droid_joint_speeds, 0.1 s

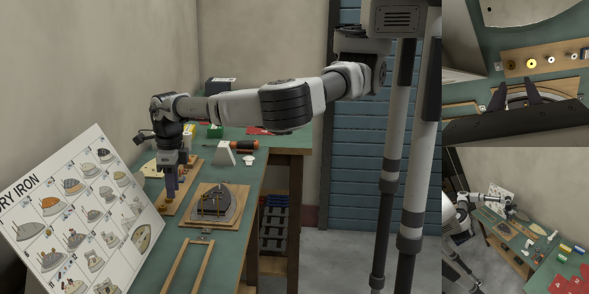R joints -68 92 101 109 92 79 -45, 697 120 865, 0 0 -100, 8 -100 0, 37. Torso joints 670. Base. Camera 361 1179 1399, 18 -92 -36, -98 -18 -3

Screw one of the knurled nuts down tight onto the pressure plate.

[0.15, -0.02, 0.00, -0.28, -0.04, 0.01, -1.00, 0.67, -0.021, 0.000, 0.000, 0.00]
